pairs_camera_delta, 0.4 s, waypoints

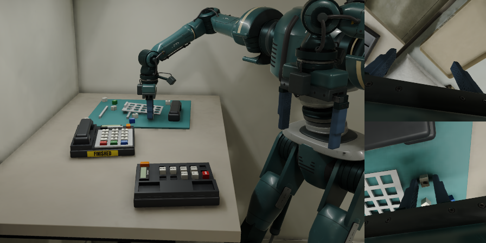R -120 -28 1566, 0 95 31, 0 31 -95, 30. L 232 19 771, -1 95 32, 53 27 -80, 110. Base. Camera 497, 1 -95 -32

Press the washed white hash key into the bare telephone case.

R: position x=+0 y=+1 z=+1 rotation rx=+0.0 ry=-0.5 rz=-0.1 grip=-30 | L: position x=+0 y=+0 z=+0 | base forward=+0 left=+0 turn_left=+0.0
